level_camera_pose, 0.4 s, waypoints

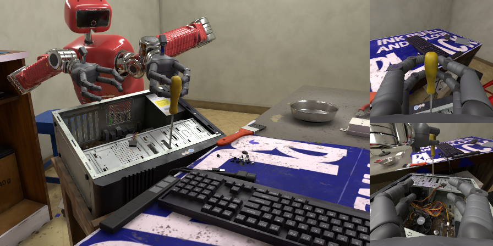R -241 237 1017, 76 31 -57, -63 13 -77, 70, tips 18 -43 146, 18 43 147, -18 43 147, -18 -43 147. L -29 192 824, 33 28 -90, -94 0 -34, 20, tips 18 17 145, 18 -18 145, -18 -17 146, -18 17 146. Camera 1104, -1 33 94, 100 2 0
R440559504576531443437513423070t500500500i500500500m500500500r500500500 L493548456533528410406500466020t500500500i500500500m500500500r500500500

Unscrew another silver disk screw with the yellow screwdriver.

R440559504576531443437513423071t500499501 L493547456504526403401491494005t499474487i501537479m501538477r502463479
